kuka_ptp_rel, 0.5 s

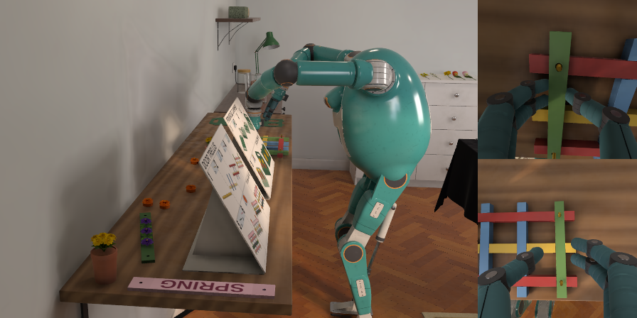R joints 86 76 -77 133 -117 72 -9, 441 -207 113, 42 3 -91, 3 -100 -2, 35, tips 0 -27 146, 12 26 146, -12 25 146. L joints 100 38 -97 87 -85 67 -21, 487 60 22, 0 0 -100, 1 -100 0, 16, tips 0 17 145, 12 -17 146, -12 -17 146. Torso joints 468. Base. Camera 365 2224 582, 8 -96 -27, -100 -9 1

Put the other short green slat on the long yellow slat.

R: PTP_REL {A1 0.00, A2 -0.02, A3 0.00, A4 -0.06, A5 0.02, A6 -0.01, A7 -0.04}
L: PTP_REL {A1 -0.60, A2 -0.39, A3 -0.26, A4 -0.40, A5 -0.48, A6 -0.50, A7 0.01}
L: GRIP(1.9)
